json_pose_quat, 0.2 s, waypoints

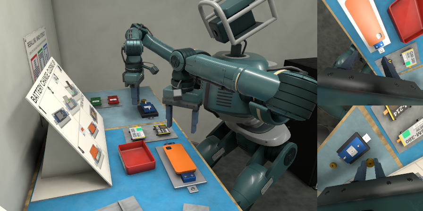R 369 -179 76, 0 -1 -100, 66 75 -1, 23. L 347 105 81, 1 0 -100, 53 -85 0, 70. Base. Camera 755 670 442, -46 -80 -39, -86 50 -1
{"right": {"position": [0.369, -0.179, 0.076], "rotation": [0.003, 0.353, 0.936, -0.006], "gripper": 0.023}, "left": {"position": [0.347, 0.105, 0.081], "rotation": [0.001, 0.962, 0.274, 0.005], "gripper": 0.070}, "base": [0.000, 0.000, 0.000]}

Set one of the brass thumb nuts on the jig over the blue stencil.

{"right": {"position": [0.350, -0.174, 0.075], "rotation": [0.000, 0.159, 0.987, -0.003], "gripper": 0.019}}
